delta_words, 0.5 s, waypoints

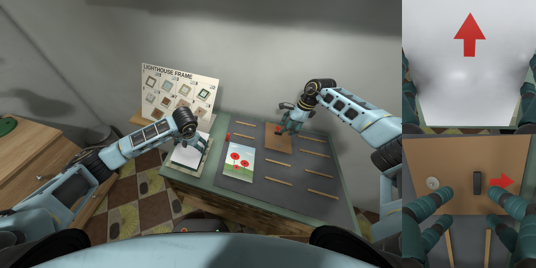R 421 514 418, -4 100 -3, 33 4 94, 36, tips 19 -24 131, 19 28 131, -19 29 132, -19 -28 131. L -48 536 332, 2 98 18, 94 4 -33, 112, tips 19 71 127, 19 -71 128, -19 -72 128, -19 71 128. Base. Camera 602, 0 80 60, 100 0 0

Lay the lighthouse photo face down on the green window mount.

R right 11 down 20 away 6 tipaway 1 ccw 1 tipright 2 close 10t500502500i500494500m500493500r500505500 L left 1 down 3 near 1 tipaway 0t500497501i500506503m500506503r500492503 B500500500
